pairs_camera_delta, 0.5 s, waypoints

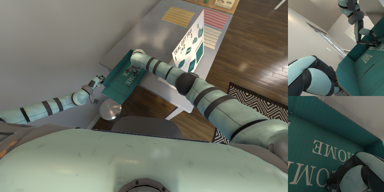R -63 -163 707, 10 58 81, -42 -71 56, 0, tips 10 30 102, 18 36 103, 3 39 103. L -270 -109 658, 31 -26 91, -33 87 36, 0, tips 13 -36 105, 18 -44 106, 4 -41 105. Base. Head 6 63. Camera 1400, -1 -39 -92

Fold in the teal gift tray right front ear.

R: position x=+1 y=+4 z=+5 rotation rx=-0.2 ry=+0.1 rz=-0.1 thumb thumb_x=+1 thumb_y=+1 thumb_z=+0 index index_x=+1 index_y=+5 index_z=+1 middle middle_x=+0 middle_y=+2 middle_z=+1 | L: position x=+47 y=+9 z=-5 rotation rx=-0.2 ry=+0.1 rz=+0.1 thumb thumb_x=+0 thumb_y=-3 thumb_z=-1 index index_x=+0 index_y=+3 index_z=-1 middle middle_x=+0 middle_y=+1 middle_z=+0 | base forward=+0 left=+0 turn_left=+0.0
